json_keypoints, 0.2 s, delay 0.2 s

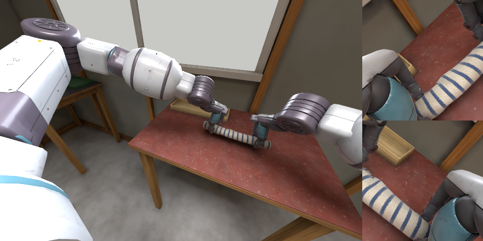R 743 19 914, 4 1 -100, 95 30 4, 15, tips 21 31 154, 23 76 156, 9 56 79. L 722 201 913, 3 0 -100, -99 13 -3, 15, tips 21 -32 154, 23 -78 156, 9 -56 79. Base. Camera 232 51 1312, 65 47 -60, 59 -81 0
{"right": {"points": [739.2, 18.0, 1033.9, 726.8, 13.6, 913.4, 760.1, 24.2, 914.6], "thumb": [20.8, 30.8, 153.6], "index": [23.4, 76.4, 155.9], "middle": [8.9, 55.9, 78.6]}, "left": {"points": [717.8, 201.1, 1032.5, 704.4, 203.1, 912.0, 738.9, 198.5, 913.1], "thumb": [21.2, -31.6, 153.9], "index": [23.3, -77.8, 155.5], "middle": [8.9, -55.8, 78.8]}, "base": [0.0, 0.0, 0.000]}

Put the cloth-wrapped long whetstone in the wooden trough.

{"right": {"points": [744.6, 49.6, 1036.0, 740.2, 48.1, 915.7, 759.2, 54.6, 916.6], "thumb": [22.5, 51.1, 148.8], "index": [26.4, 55.7, 149.0], "middle": [8.9, 55.1, 79.2]}, "left": {"points": [721.0, 230.8, 1034.9, 715.1, 231.6, 914.6, 735.5, 229.2, 915.3], "thumb": [23.1, -53.3, 148.2], "index": [27.3, -58.0, 148.9], "middle": [8.9, -56.0, 78.9]}, "base": [0.0, -0.1, 0.000]}
